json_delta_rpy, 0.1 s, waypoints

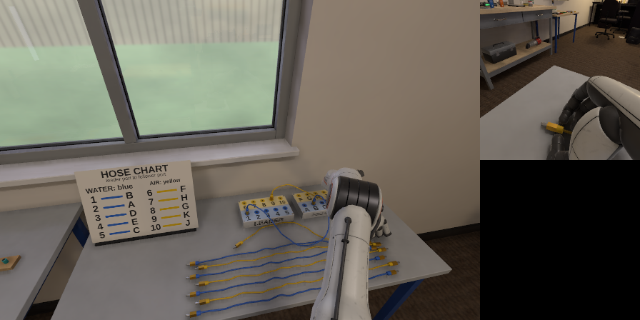R 545 -542 3, 14 -50 -85, -96 -26 0, 10, tips 24 44 155, 25 90 157, 9 62 105, -14 57 94, -31 56 85. Base. Camera 29 139 775, 82 -15 -56, -18 -98 0

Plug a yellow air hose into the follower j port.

{"arm": {"position": {"x": 0.4, "y": 0.2, "z": 1.1}, "grip": 0.08, "thumb": {"thumb_x": -0.3, "thumb_y": -0.5, "thumb_z": -0.2}, "index": {"index_x": 0.0, "index_y": -0.2, "index_z": -0.1}, "middle": {"middle_x": -0.2, "middle_y": 0.2, "middle_z": -0.8}, "ring": {"ring_x": -0.1, "ring_y": 1.0, "ring_z": -1.3}, "little": {"little_x": 0.2, "little_y": 0.0, "little_z": 0.0}}, "base": {"forward": -0.3, "left": 0.8, "turn_left": 0.0}}
